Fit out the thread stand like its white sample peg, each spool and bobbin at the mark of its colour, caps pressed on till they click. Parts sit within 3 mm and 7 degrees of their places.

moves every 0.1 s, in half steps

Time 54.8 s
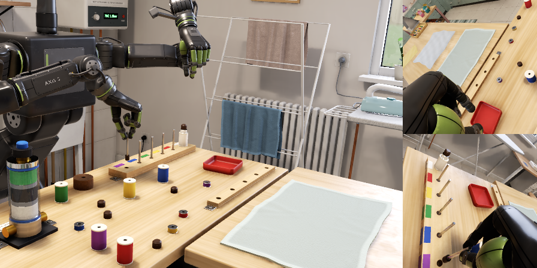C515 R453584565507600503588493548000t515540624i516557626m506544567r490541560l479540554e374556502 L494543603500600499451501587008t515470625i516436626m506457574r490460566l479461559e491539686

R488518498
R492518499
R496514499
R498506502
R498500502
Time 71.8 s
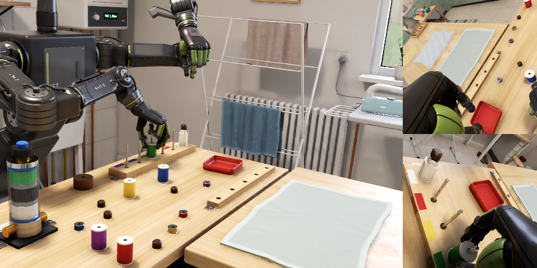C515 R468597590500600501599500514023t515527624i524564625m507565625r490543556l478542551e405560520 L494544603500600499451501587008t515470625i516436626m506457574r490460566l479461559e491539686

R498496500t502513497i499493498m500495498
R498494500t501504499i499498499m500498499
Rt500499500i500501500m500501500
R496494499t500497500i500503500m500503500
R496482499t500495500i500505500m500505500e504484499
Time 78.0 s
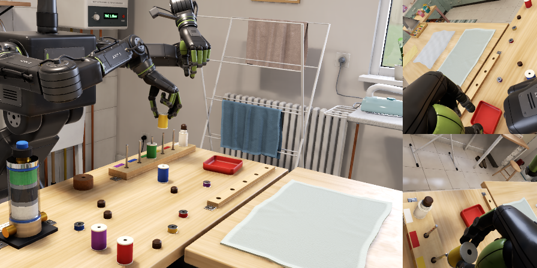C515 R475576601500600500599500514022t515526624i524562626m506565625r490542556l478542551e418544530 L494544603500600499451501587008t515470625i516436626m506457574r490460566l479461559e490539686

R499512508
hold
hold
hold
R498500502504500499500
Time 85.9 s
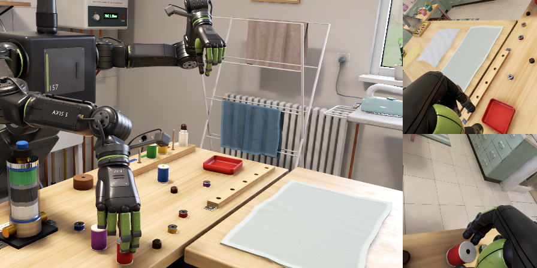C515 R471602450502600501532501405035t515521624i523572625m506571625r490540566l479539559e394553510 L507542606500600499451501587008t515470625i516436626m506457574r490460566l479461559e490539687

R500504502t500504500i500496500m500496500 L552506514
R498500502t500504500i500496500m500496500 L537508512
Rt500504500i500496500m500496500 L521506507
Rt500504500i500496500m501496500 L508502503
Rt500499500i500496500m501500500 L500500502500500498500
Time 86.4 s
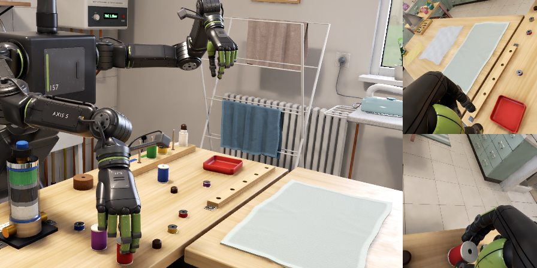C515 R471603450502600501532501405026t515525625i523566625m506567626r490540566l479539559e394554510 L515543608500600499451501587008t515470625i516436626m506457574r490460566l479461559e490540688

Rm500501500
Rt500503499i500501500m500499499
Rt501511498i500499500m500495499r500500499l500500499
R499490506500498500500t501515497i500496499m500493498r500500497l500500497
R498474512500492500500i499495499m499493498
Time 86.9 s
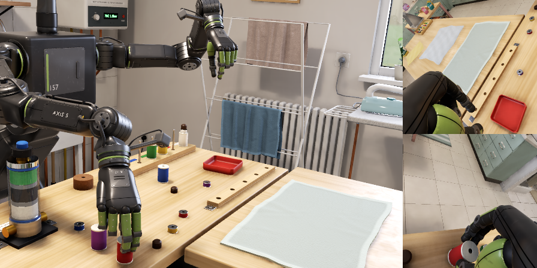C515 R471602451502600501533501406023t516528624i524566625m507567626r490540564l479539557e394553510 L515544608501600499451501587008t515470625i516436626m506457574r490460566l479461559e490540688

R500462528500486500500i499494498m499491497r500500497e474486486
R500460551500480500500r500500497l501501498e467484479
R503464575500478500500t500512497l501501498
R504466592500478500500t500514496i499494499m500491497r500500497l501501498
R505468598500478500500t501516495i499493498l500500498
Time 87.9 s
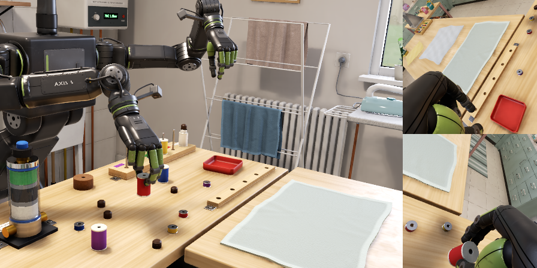C515 R474586496501600500568499426023t515528624i523564625m506566625r490541557l478541551e381549503 L515544608501600499451501587008t515470625i516436626m506457574r490460566l479461559e490541688

R506476604502476500500r499501499l500501499
R507480602502478500500
R507480602502478500500
R507480602500478500500r500502499e530488513
R506480604500476500500
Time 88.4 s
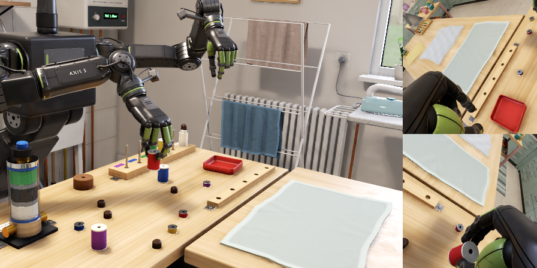C515 R476581524501600500582499443023t515528624i523564625m506566625r490543556l478542551e386548505 L515543608501600499451501587008t515470625i516436626m506457574r490460566l479461559e490541688

R504482604500476500500
R504486604502478500500
R505484602502478500500
R505484602500476500500
R506484604500476500500e546488529
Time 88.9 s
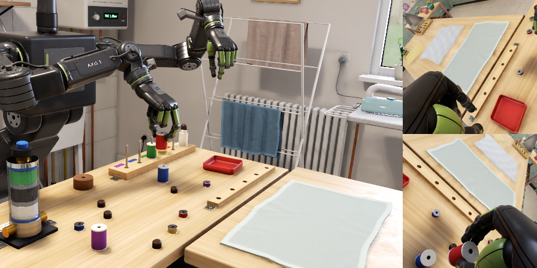C515 R479577552501600501593500462022t515528624i523564625m506566625r490543555l478542551e397547511 L515544608501600499451501587008t515470625i516436626m506457574r490460566l479461559e490540688

R504486604502478500500
R504488604502478500500
R505488602500478500500 L496496499
R505490602500478500500
R504492604500476498500
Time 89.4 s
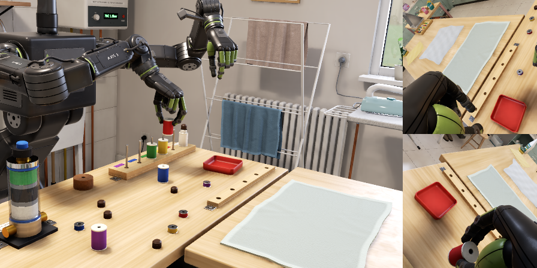C515 R481575581500600501598500483022t515528624i523564625m506566625r490543555l478542551e411544522 L515543608501600499451501587008t515470625i516436626m506457574r490460566l479461559e490541688

R504492604500476498500e545490551
R503494602502478500500
R503498600502478500500
R502504591500476500500
R502506577500476498500
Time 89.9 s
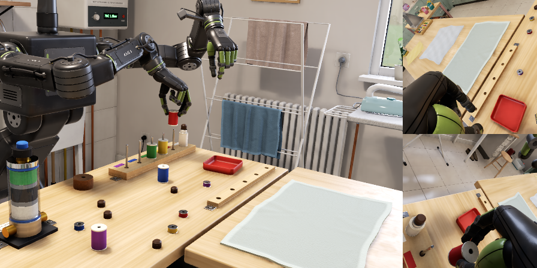C515 R483575608500600501600500505022t515528624i523564625m506566625r490543555l478542551e423543538 L515544608501600499451501587008t515470625i516436626m506457574r490460566l479461559e490540688

R501512559500480498500e519496533
R500516538500486498500e508486515
R499514518502490500500e503488507
R497506506502496500500e500496500
hold
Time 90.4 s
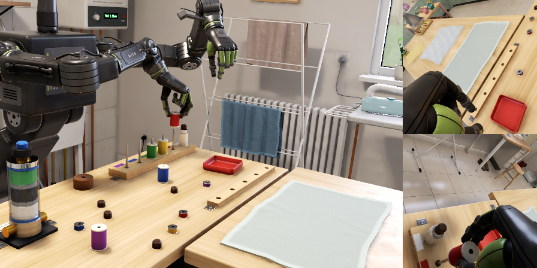C515 R483578615500600501599500515022t515528624i523564625m506566625r490543555l478542551e425541542 L515543608501600499451501587008t515470625i516436626m506457574r490460566l479461559e490540688

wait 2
Rt500516496
hold
R494498497
hold
R496498497
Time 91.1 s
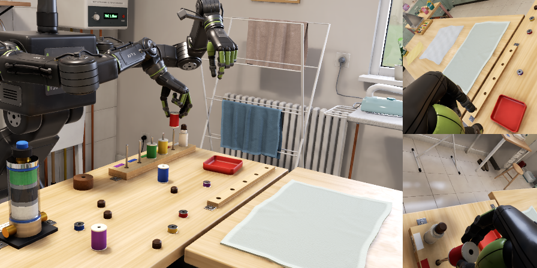C515 R483578615500600501599500514023t514527624i523564625m506566625r490543555l478542551e425541542 L515543608501600499451501587008t515470625i516436626m506457574r490460566l479461559e490540688

hold
hold
R498500502e501490504
R495502503e501484504
R495502503
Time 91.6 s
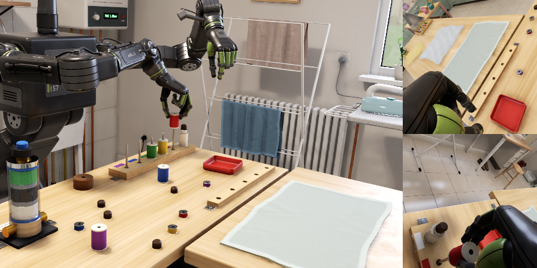C515 R483579615500600501599500514023t514527624i523564625m506566625r490543555l478542551e425540542 L515543608501600499451501587008t515470625i516436626m506457574r490460566l479461559e490541688

R496504501
R496508499
R498506498
R498506500
R498510500
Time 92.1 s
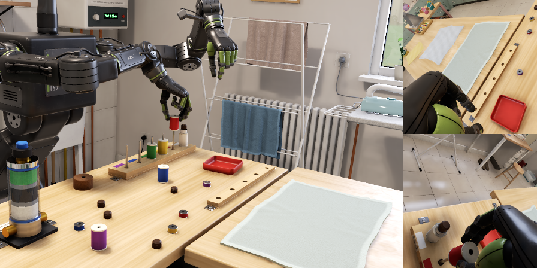C515 R483581615500600501599500514023t514527624i523564625m506566625r490543555l478542551e425540542 L515543608501600499451501587008t515470625i516436626m506457574r490460566l479461559e490541688

R496522499
R496538499
R498550500t502517495i500495499m499489496
R498554500
R498544498
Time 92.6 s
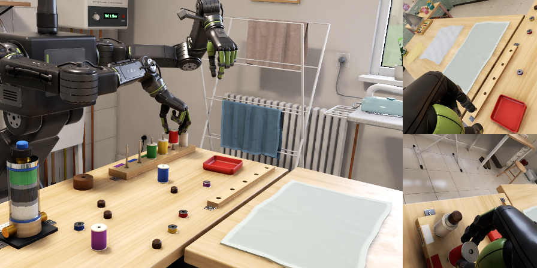C515 R483593615500600501599500514022t515528624i524564625m506566625r490543555l478542551e425547542 L515544608501600499451501587008t515470625i516436626m506457574r490460566l479461559e490541688

R498530500
R496518499
R496508499
hold
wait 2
Rt500508498i499497499m500494498
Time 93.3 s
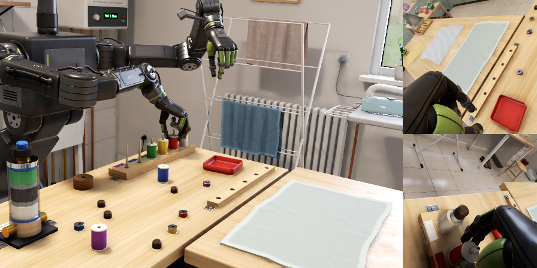C515 R483597615500600501599500514022t515528624i524564625m506566625r490543555l478542551e425550542 L515543608501600499451501587008t515470625i516436626m506457574r490460566l479461559e490541688

R498496500t499500500i500499500m500499500
Rt500498500i500502500m500502500
R496492499t500497500i500505500m500504500
R496482499t500491500i500512500m500511500r500499502l500499501
R498468498t500488500i500513500m500512500r500496504l501497503
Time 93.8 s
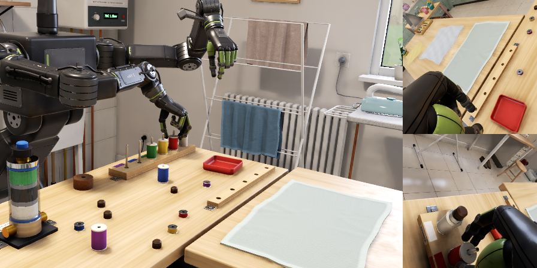C515 R483596615500600501599500514029t515524624i524568625m506569625r490543555l478542551e425549542 L515543608501600499451501587008t515470625i516436626m506457574r490460566l479461559e490541688

R497452495t500491500i500509500r500499505l500499504e502468500
R496440485t500496500m501503500r500499503l500499503
R496444457r500500506l501499506
R493458426
R492474408r500500504
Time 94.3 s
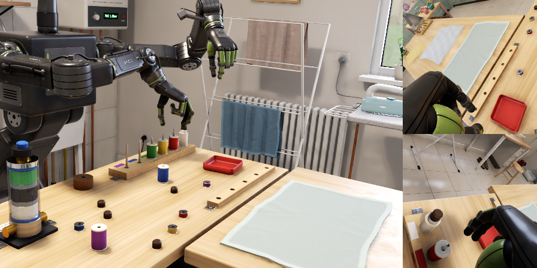C515 R483583607500600501599500514050t515514625i524579625m507579626r490540564l479539558e421542535 L515544608501600499451501587008t515470625i516436626m506457574r490460566l479461559e490540688

R492490404r500500502
R494506406
R494516408e450508444
R492524408498500500500 Le500498500
R491528410
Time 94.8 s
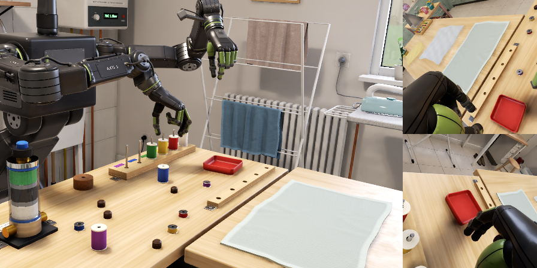C515 R481585581500600501599500514050t515514625i524579625m507579626r490540566l479539559e407544518 L515544608501600499451501587008t515470625i516436626m506457574r490460566l479461559e490541688

R493530412
R492536418
R492530430
R495526443
R496520457
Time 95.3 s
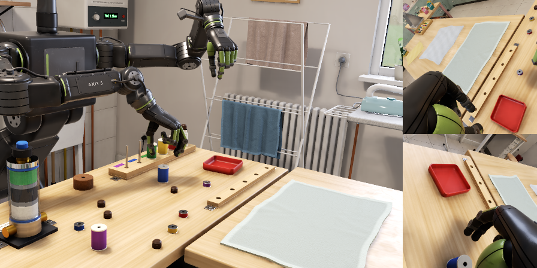C515 R480594560501600501599499514050t515514625i524579625m507579626r490540566l479539559e394549510 L515543608501600499451501587008t515470625i516436626m506457574r490460566l479461559e490540689

R497512469
R496506483
hold
hold
hold
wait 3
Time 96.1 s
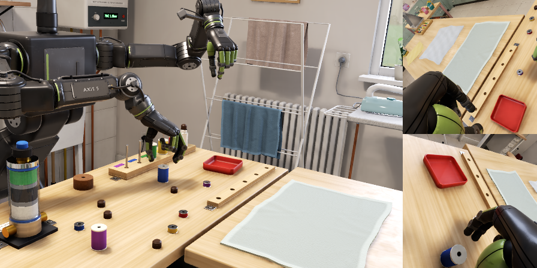C515 R480596556501600501599499514050t515514625i524579625m507579626r490540566l479539559e392551509 L515543608501600499451501587008t515470625i516436626m506457574r490460566l479461559e490540689

R498498502
hold
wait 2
R498510500t500505500i500495500m500494500
R498522500
R498526500t500505500i500495500m500494500
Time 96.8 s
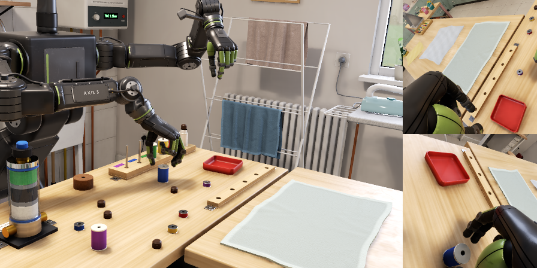C515 R480599556501600501599499514041t515518625i524575625m507574626r490540566l479539559e392552509 L515543608501600499451501587008t515470625i516436626m506457574r490460566l479461559e490540689

R498522500t500505500i500496500m500494500
R496516501t500504500i500496500m500494500
R496510499t500504500i500496500m500494500
Rt500505500i500496500m500494500
R498500500t500505500i500496500m500494500
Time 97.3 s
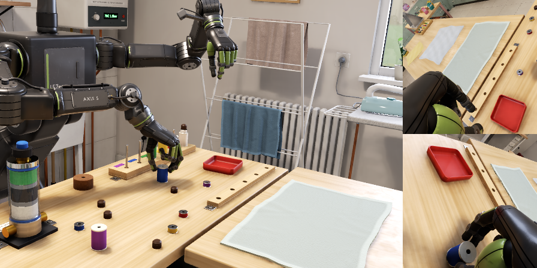C515 R480603556501600501599499514028t515524625i524569625m507566626r490540566l479539559e392554509 L515543608501600499451501587008t515470625i516436626m506457574r490460566l479461559e490540689

Rt500505499i500496500m500494499
Rt500500499i500496500m500499499
Ri500496500
Ri500496500
Ri500495500
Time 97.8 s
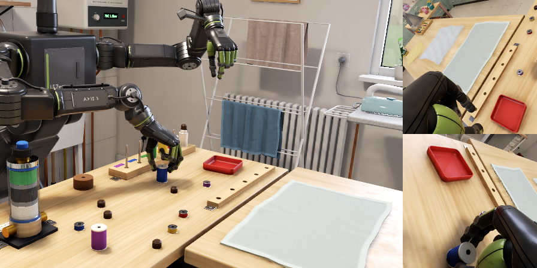C515 R480603556501600501599499514026t515523624i524563625m507565625r490540566l479539559e392554509 L515543608501600499451501587008t515470625i516436626m506457574r490460566l479461559e490540689

R498494502t500505499i499499499m500497499
R495482503t501512498i499497499m499495498r500500498l500501498
R491464507t502519496i499494498m499492497r500500497l500500497
R486446512i499493498l501500497
R479434521t501517496i499491497m500491497r500500497l501500497
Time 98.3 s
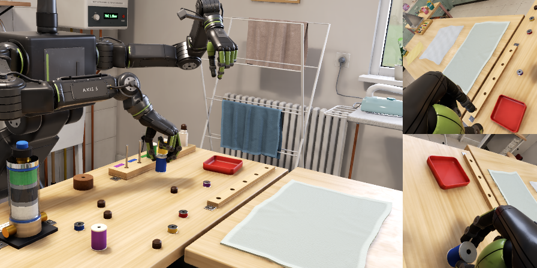C515 R478594559501600501599499514023t515526624i524563625m506564625r490540563l479539556e392551509 L515543608501600499451501587008t515470625i516436626m506457574r490460566l479461559e490540689

R469426530r500500497e501458496
R462420539l500500498
R454428548r500500497l500500498
R449442553
R452466551r500501497l500501498
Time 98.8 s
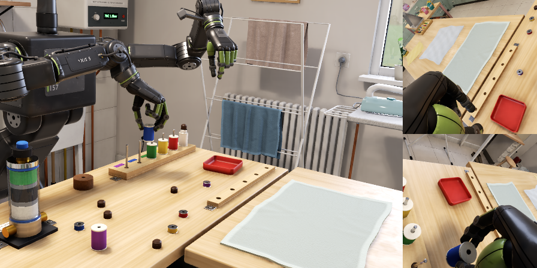C515 R466577571501600500599499514023t515525624i524563625m506564625r490540559l479539553e393541508 L515543608501600499451501587008t515470625i516436626m506457574r490460566l479461559e490540689

R456488548
R466504537
R476512525r499501499l500501499
R486510510
R493502503
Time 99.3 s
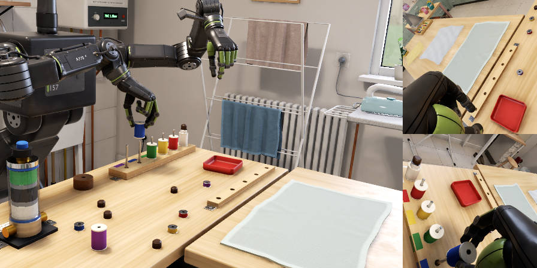C515 R460578578501600500599499514023t515525624i524563625m506564625r490542557l478541551e395541510 L515543608501600499451501587008t515470625i516436626m506457574r490460566l479461559e490540688

Rr500501499l500501499
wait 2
R500502500
R502508500
R500510500
R498508500
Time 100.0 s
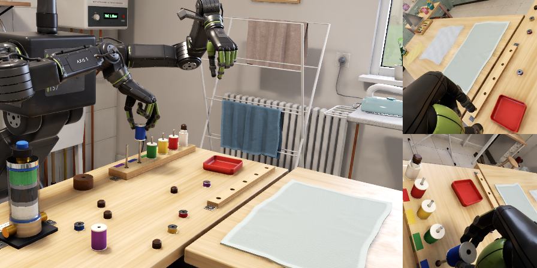C515 R461580578501600500599499514023t515525624i524563625m506564625r490542556l478542551e395542510 L515543608501600499451501587008t515470625i516436626m506457574r490460566l479461559e490540688

R496508499
R496512499
R498524500e498506498
R498538500e498518500
R498548500e498528500
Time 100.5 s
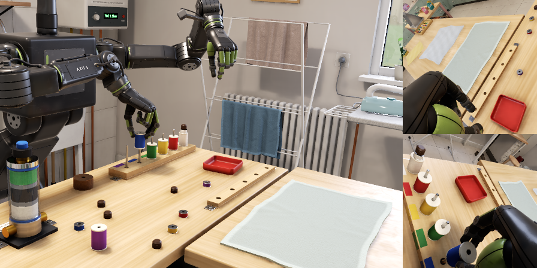C515 R461586578500600500599500514023t515525624i524563625m506564625r490542556l478542551e395545510 L515544608501600499451501587008t515470625i516436626m506457574r490460566l479461559e490541688

R498552500
R498544498
R496532499
R496518499
R498508500
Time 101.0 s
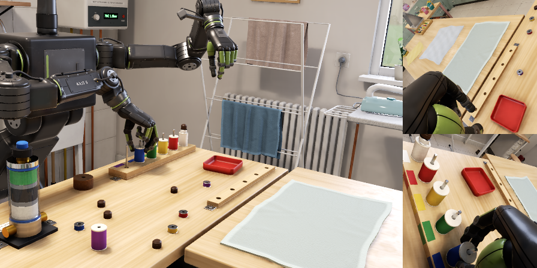C515 R461597578500600500599500514023t515525624i524563625m506564625r490542556l478542551e394551510 L515543608501600499451501587008t515470625i516436626m506457574r490460566l479461559e490540688

R498502500
hold
hold
R498496500t500509498i499496499m500495498
Rt500501500i500499500m500499500
R498494500t500498500i500502500m500502500
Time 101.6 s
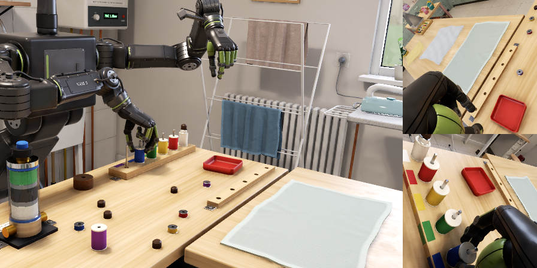C515 R461597578500600500599499514025t515524624i524563625m507564626r490542556l478542551e394551510 L515543608501600499451501587008t515470625i516436626m506457574r490460566l479461559e490540688

R498494500t500496500i500504500m500504500
R498488500t500491500i500513500m500513500r500499502l500499501
R498478500t500489500i500515500m500515500r500497503l501497503
R498464500t500494500i500511500m500510500r500498506l500499504
R496454497500502500500r500499504l500499503
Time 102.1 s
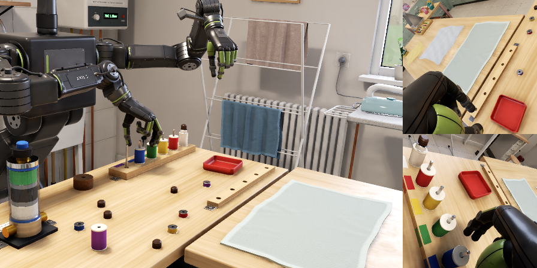C515 R461593578501600500599499514050t515514624i524578625m507579626r490540559l478540553e394549510 L515543608501600499451501587008t515470625i516436626m506457574r490460566l479461559e490540688

R496448485500510500500r500500503l501499506
R497450467500518500500r500500502
R496464447500528500500r500500502
R494478430500534500500r500500502e468482483
R494486422500536500500r500500502e461484480
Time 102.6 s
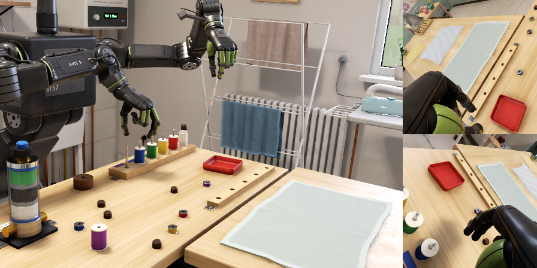C515 R460582565501600500600499491050t515514624i524579625m507579626r490540564l479539559e390543507 L515543608501600499451501587008t515470625i516436626m506457574r490460566l479461559e490540688

R494492422500536500500r500500502
R493498424500536500500
R495498424500536500500
R496500422500536500500
R496502422500536500500
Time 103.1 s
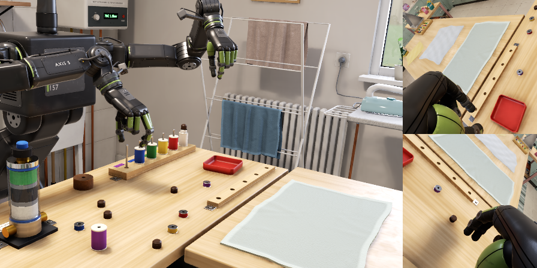C515 R459582546501600501592500461050t515514624i524579625m507579626r490540566l479539559e380542503 L515543608501600499451501587008t515470625i516436626m506457574r490460566l479461559e490540689

R495502424498536500500
R495502424498536500500
R493504424500536500500
R493506424500538500500e486498496
R495506424498538500500e488496496
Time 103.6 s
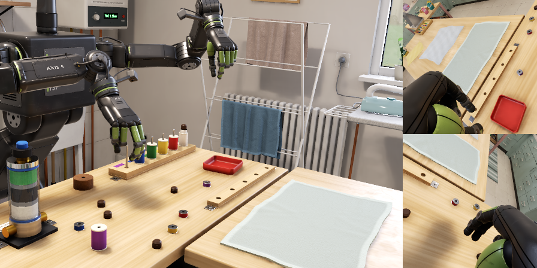C515 R458583523501600501571500429050t515514624i524579625m507579626r490540566l479539559e374543501 L515543608501600499451501587008t515470625i516436626m506457574r490460566l479461559e490540689

R495506424498536500500e494498499
R495506424500536500500
R495506424500536500500
R495508424500536500500
R495508426498536500500
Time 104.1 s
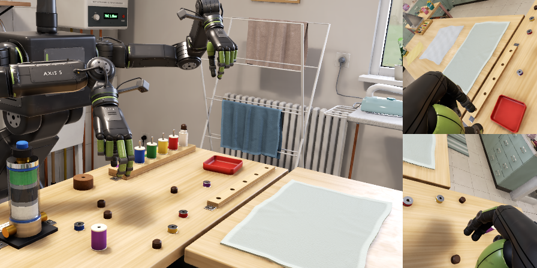C515 R457586502501600501542501409050t515514624i524579625m507579626r490540566l479539559e373543501 L515543608501600499451501587008t515470625i516436626m506457574r490460566l479461559e490540689

R493510426498536500500
R495510426500536500500
R495510424500536500500
R495510426498536500500e521496505
R495512428498536500500
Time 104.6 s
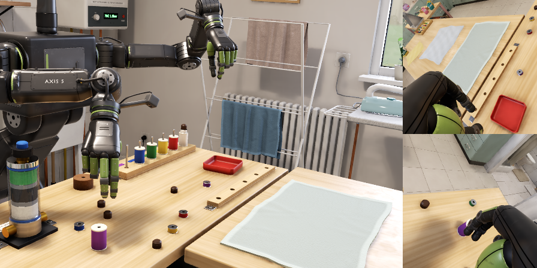C515 R456589481501600501509501400050t515514624i524579625m507579626r490540566l479539559e376544501 L515543608501600499451501587008t515470625i516436626m506457574r490460566l479461559e490540689

R495512428498536500500
R496514435498536500500
R497514443498536500500
R497512453500536500500
R496512461500534500500
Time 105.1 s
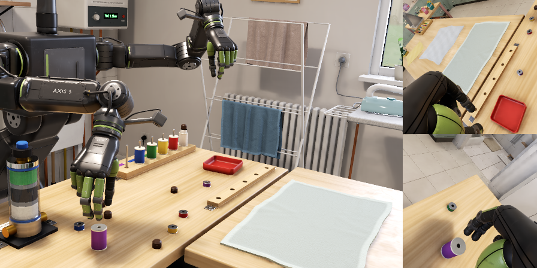C515 R456594465501600502475502403050t515514624i524579625m507579626r490540566l479539559e385546505 L515543608501600499451501587008t515470625i516436626m506457574r490460566l479461559e490540689

R496512473498528500500
R496512483498520500500
R497506493498512500500
hold
hold
hold
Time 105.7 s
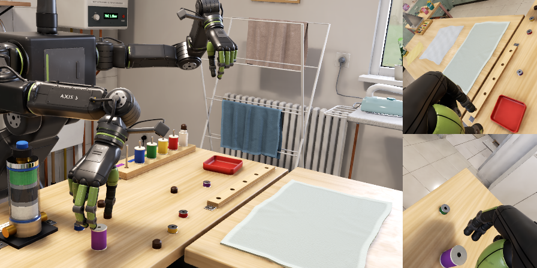C515 R455596461501600501462501407050t515514624i524579625m507579626r490540566l479539559e390547507 L515543608501600499451501587008t515470625i516436626m506457574r490460566l479461559e490540689

hold
R498510502t500505500i499495500m500495500
R498522502
R498526502t500505500i500495500m500495500
R498524502t500504500i500495500m500495500
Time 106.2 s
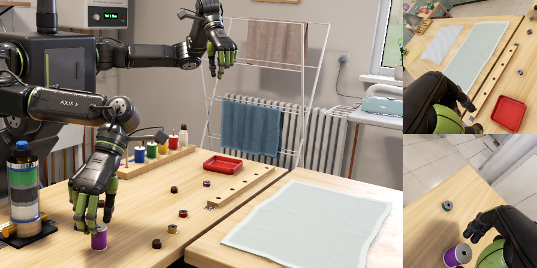C515 R455601461501600501462501407040t515519624i524574625m507574625r490540566l479539559e390549507 L515543608501600499451501587008t515470625i516436626m506457574r490460566l479461559e490540689

R498516502t500504500i500495500m500495500
R498508502t500504500i500495500m500495500
R498502502500498500500t500504500i500495500m500494500
Rt500505500i500495500m500494500
Rt500505500i500495500m500494500
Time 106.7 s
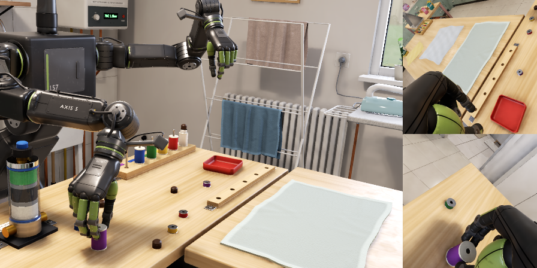C515 R455603461501600501463501407026t515524625i524566625m507566626r490540566l479539559e390551507 L515543608501600499451501587008t515470625i516436626m506457574r490460566l479461559e490540689

Rt500502500i500495500m500494500
Rt500504499i500499500m500498499
Rt501512497i499497499m499496498r500501498l500501498
Rt502519495i499494498m499494497r500500497l501500497
R498496502i499492497m499492496r500500497l501500497
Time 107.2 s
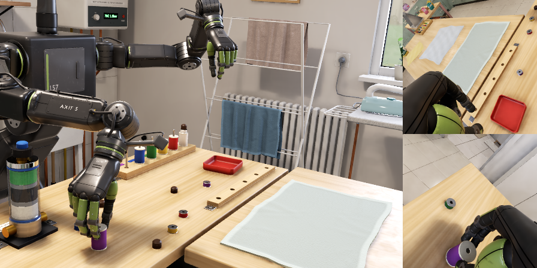C515 R455603461501600501463501407023t515526624i524565626m506564626r490540564l479539558e390551507 L515543608501600499451501587008t515470625i516436626m506457574r490460566l479461559e490540689

R497488504500492500500t501518495i499490497m500491496r500500497l501500497
R499478508500482498500r500500497
R497472520500472498500r500500497l500500498e466486483
R497472536500466500500r500500497l500500498e460482482
R496472550500464500500
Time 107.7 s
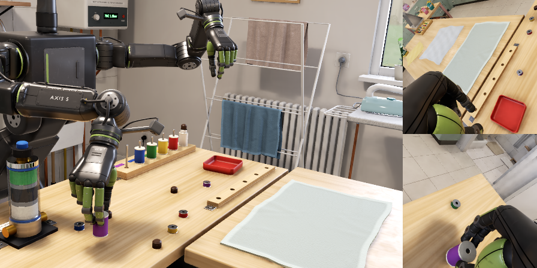C515 R455597467502600500485501401023t515526624i524565625m506564625r490540559l479539554e383548504 L515543608501600499451501587008t515470625i516436626m506457574r490460566l479461559e490540689

R497472560500464500500r500501498l500501498
R498470566502464500500
R497470570502464500500
R497472572500462500500r500501499l500501499
R495474574500462500500
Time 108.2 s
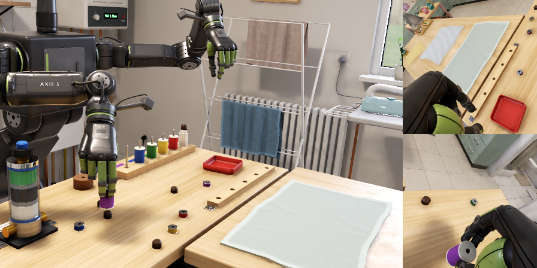C515 R455590485501600500520500402023t515526624i524565625m506564625r490541557l479541552e373546501 L515543608501600499451501587008t515470625i516436626m506457574r490460566l479461559e490540689

R495474574502464500500
R497474572502464500500m500492497r499501499l500501499e484486496
R497476572500464500500
R497478574500464500500
R497478574502464500500
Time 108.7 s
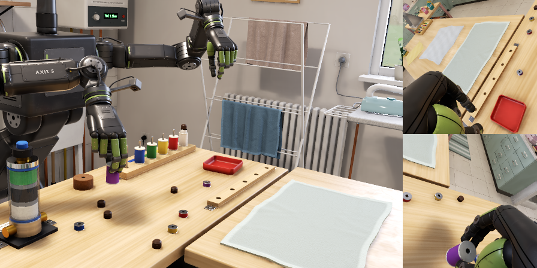C515 R454584506501600500552500415023t515526624i524565625m507564625r490542556l478542551e368543500 L515543608501600499451501587008t515470625i516436626m506457574r490460566l479461559e490540688

R495478574502464500500
R495478574500464500500
R497478574500464500500
R497480574500464500500e506490501
R497482574502464500500e508490501
